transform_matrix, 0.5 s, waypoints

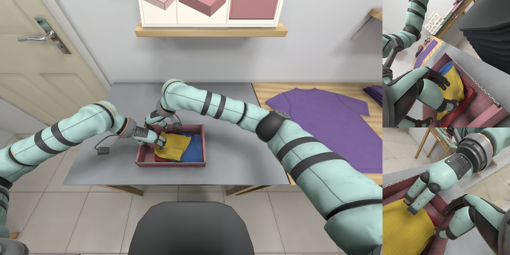R 451 134 841, 0 -4 -100, 1 100 -4, 35, tips 13 15 105, 18 63 105, 3 63 105. L 380 140 835, 0 -5 -100, -2 100 -5, 35, tips 13 -16 104, 17 -63 105, 3 -63 105. Base. Head 0 45. Camera 181 2 1280, 54 0 -84, 0 -100 0
right matrix: -1.000 0.013 0.004 0.451 0.013 0.999 -0.039 0.134 -0.005 -0.039 -0.999 0.841; gripper: 0.035; thumb: 0.013 0.015 0.105; index: 0.018 0.063 0.105; middle: 0.003 0.063 0.105
left matrix: -1.000 -0.022 0.005 0.380 -0.022 0.999 -0.047 0.140 -0.004 -0.047 -0.999 0.835; gripper: 0.035; thumb: 0.013 -0.016 0.104; index: 0.017 -0.063 0.105; middle: 0.003 -0.063 0.105
base: 0.000 0.000 0.000
head: 0.001 0.787

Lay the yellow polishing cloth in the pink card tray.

right matrix: -0.997 0.081 0.000 0.453 0.081 0.997 -0.004 0.111 0.000 -0.004 -1.000 0.876; thumb: 0.013 0.015 0.104; middle: 0.004 0.063 0.105
left matrix: -0.994 -0.111 -0.003 0.374 -0.111 0.994 0.002 0.159 0.002 0.002 -1.000 0.871; thumb: 0.013 -0.015 0.104; middle: 0.003 -0.064 0.105
